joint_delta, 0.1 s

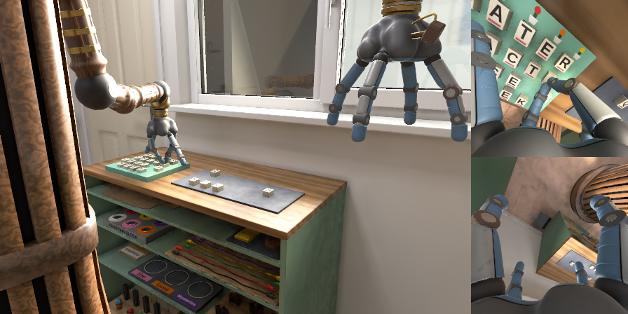R joints 87 87 -121 132 66 -70 -40, 416 -417 320, 0 0 -100, 0 100 0, 195, tips 0 -110 179, 109 0 179, 0 109 179, -109 0 179. L joints 6 6 30 86 -3 -92 145, 497 510 55, 0 0 -100, 100 2 0, 0, tips 0 7 179, 139 0 163, -1 -9 179, -139 0 163. Torso joints 621. Base. Camera -180 -648 419, 66 70 -26, 73 -69 -1

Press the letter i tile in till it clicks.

R497499501499501499501500 L501502500483499517500500t500498498i502500498m500503498r501500500 B500500500
